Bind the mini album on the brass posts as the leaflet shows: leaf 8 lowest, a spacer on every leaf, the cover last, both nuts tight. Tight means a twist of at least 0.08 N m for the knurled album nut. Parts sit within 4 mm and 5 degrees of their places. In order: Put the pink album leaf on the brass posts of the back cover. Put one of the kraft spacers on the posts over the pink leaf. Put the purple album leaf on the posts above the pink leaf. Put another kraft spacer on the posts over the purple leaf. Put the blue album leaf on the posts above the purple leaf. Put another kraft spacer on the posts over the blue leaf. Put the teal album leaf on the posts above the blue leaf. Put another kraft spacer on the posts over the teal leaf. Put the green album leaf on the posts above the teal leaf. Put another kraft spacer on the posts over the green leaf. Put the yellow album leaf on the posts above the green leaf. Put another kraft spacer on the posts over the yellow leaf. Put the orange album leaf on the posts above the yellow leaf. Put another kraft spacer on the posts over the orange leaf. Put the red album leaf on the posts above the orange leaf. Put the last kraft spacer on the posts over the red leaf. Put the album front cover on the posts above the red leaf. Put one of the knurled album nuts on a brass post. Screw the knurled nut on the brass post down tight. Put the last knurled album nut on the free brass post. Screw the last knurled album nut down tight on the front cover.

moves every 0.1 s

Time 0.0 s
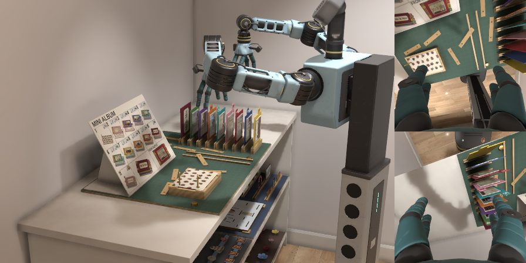C519 R546642851500600500439500421112t519434631i519566631m481566631r481434631e622599850 L509650761500600500561500579112t519566631i519434631m481434631r481566631e515608686

R501500500 L501499500
hold
hold
R502499499
R502499499
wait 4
R501500500500499500500t500501500i500499500m500499500r500501500 L501501498t500499500i500501500m500501500r500499500
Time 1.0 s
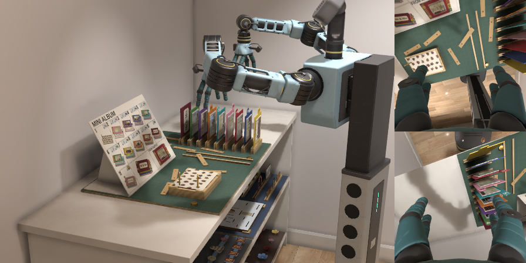C519 R546642851500600500439500421112t519434631i519566631m481566631r481434631e622599850 L508650761500600500561500579112t519566631i519434631m481434631r481566631e515608686

R501502501500493500500t500512500i500488500m500488500r500512500 L499509491500497500500t500488500i500512500m500512500r500488500
R501504503500486500500 L496519482500495500500
R501506504500481500500t500511500i500489500m500489500r500511500 L492530472500491500500t500489500i500511500m500511500r500489500
R500507505500478500500t500511499i500490499m500490499r500510499 L490538465500489500500t500489500i500511500m500511500r500489500
R500507505500477500500t500511500i500489500m500489500r500511500 L489542461500487500500t500489497i500511499m500511499r500489499
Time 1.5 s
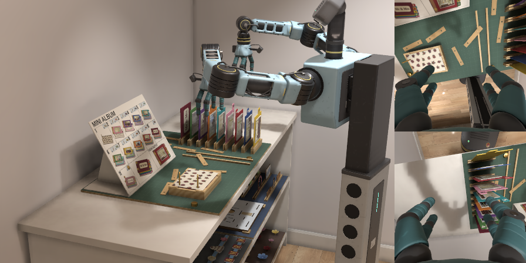C519 R546644853500600500455500411087t519449631i519552631m481552631r481448631e622600851 L506659753500600500554500584088t519551631i519448631m481448631r481553631e516612678

R500507505500477501500t500511500i500489500m500489500r500511500 L489544460500487500500t500489493i500511495m500511495r500489495
R500508505500477501500t500512500i500489500m500489500r500511500 L489543461500488500500t500486485i500511488m500511488r500489488
R501508506500477500500t500512500i500489500m500489500r500511500 L490539464500489501500t500485483i500517482m500517482r500483482
R501507506501477500500t500512500i500489500m500489500r500511500 L492531471499491501500t500488487i500514485m500514485r500486485
R501507506501477500500t500512500i500488500m500488500r500512500 L494523479499493501500t500491491i500511488m500511488r500489488
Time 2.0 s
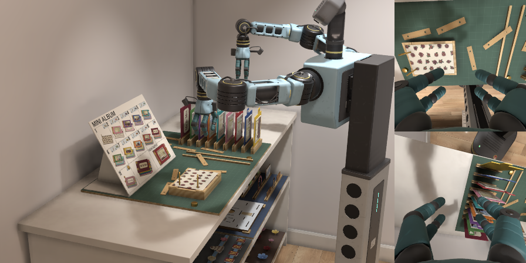C519 R545647855500600500488500401052t519468631i519536631m481536631r481464631e621603852 L501677738500600500538500592044t519529613i519469616m481469616r481531616e522620664

R500508506500477500500t500512500i500488500m500488500r500512500 L497513488t500491496i500508493m500508493r500491493
R500508507500477500500t500512500i500488500m500488500r500512500 L500506494500498500500t500492498i500508496m500508496r500492496
R500507506500477500500i500487500m500487500r500513500 Li500508498m500508498r500492498
R501507506500477501500t500506500i500489500m500489500r500511500 Li500503499m500503499r500496499
R501507505500477501500t500504500i500494500m500494500r500506500 Lt500498499i500502498m500502498r500497498
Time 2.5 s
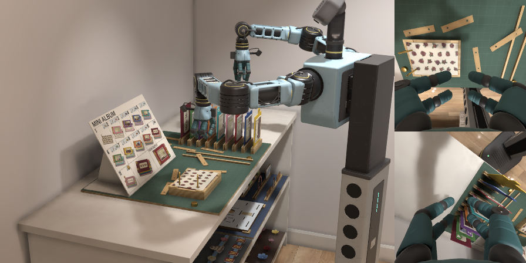C519 R545650858500600500523500403019t519483631i519519632m481519632r481481632e621605852 L500680734500600500535500594023t519519609i519480609m481480609r481520609e524621662

R501508506500477500500t500504499i500495498m500495498r500505498 Lt500496498i500505497m500505497r500495497
R500507506500477500500t500501500i500498500m500498500r500502500 Lt500499500i500502500m500502500r500499500
R500508506500477500500 Lt500501501
R500508506501477501500 Lt500502501
R501507506501477501500 L501499500
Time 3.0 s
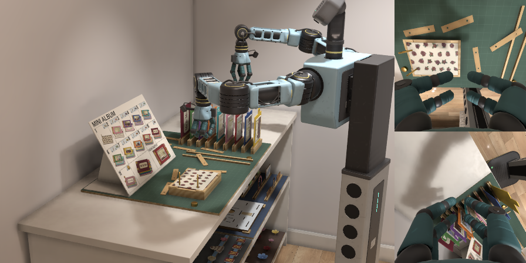C519 R544654860500600499554499416013t519485631i519515631m481515631r481485631e620607853 L500680734500600500535500594020t519518609i519482609m481482609r481518609e524621662

R501507506500477500500
R501507505500476500500
R500508505500476500500
R500507505500477500500
R500507506500477500500
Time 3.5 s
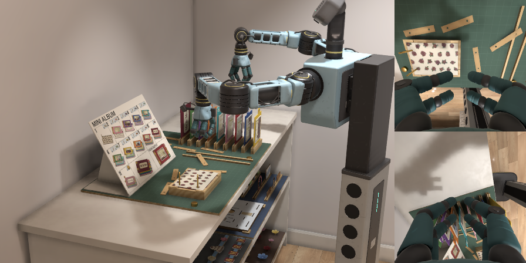C519 R544657863500600500580499440013t519485631i519515632m481515632r481485632e620610853 L500680735500600500535500594021t519519609i519482609m481482609r481518609e524621662

R501507506500478500500
R501506505500480501500
R501505504500484501500
R501503503501490501500
hold
